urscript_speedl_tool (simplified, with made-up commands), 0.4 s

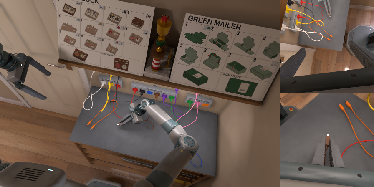R -71 1225 516, -63 76 -16, -29 -4 96, 12. L -419 796 524, 43 90 3, 8 0 -100, 128. Base. Camera 1285, 4 85 52, 100 -4 0

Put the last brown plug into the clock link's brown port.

right: speedl(in_tool([0.001, 0.019, -0.084, -0.48, -0.45, 0.16]), a=5)
right: rq_move(255)
left: speedl(in_tool([0.000, 0.000, 0.000, 0.00, 0.00, 0.00]), a=5)
left: rq_move(0)
set_base([0.000, 0.000, 0.000])
